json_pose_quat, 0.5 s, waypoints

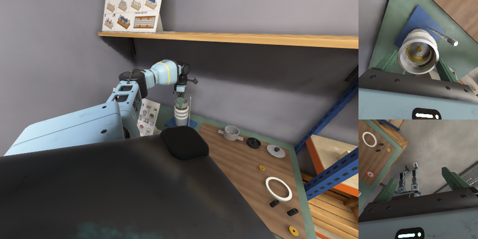R 431 -259 483, 0 -1 -100, 0 -100 1, 110. L 404 702 205, 0 0 -100, -57 -82 0, 89. Base. Head 64 38. Camera 84 78 600, 34 71 -62, 90 -44 0
{"right": {"position": [0.431, -0.259, 0.483], "rotation": [0.003, 1.000, 0.001, 0.001], "gripper": 0.110}, "left": {"position": [0.404, 0.702, 0.205], "rotation": [0.000, -0.954, 0.299, -0.002], "gripper": 0.089}, "base": [0.000, 0.000, 0.000], "head": [1.118, 0.664]}

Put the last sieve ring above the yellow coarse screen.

{"left": {"position": [0.404, 0.701, 0.194], "gripper": 0.082}, "head": [1.116, 0.664]}
